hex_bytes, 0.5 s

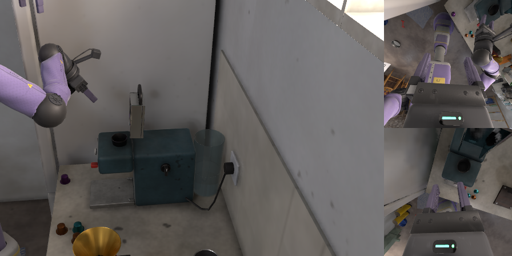R -279 644 1129, 47 84 27, 56 -5 -83, 37. L -439 399 1199, 0 100 0, 81 0 -58, 68. Camera 1024, 3 55 83, 100 -5 0

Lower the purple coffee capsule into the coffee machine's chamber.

35A581B179D66DF4F575E800800800800800800000
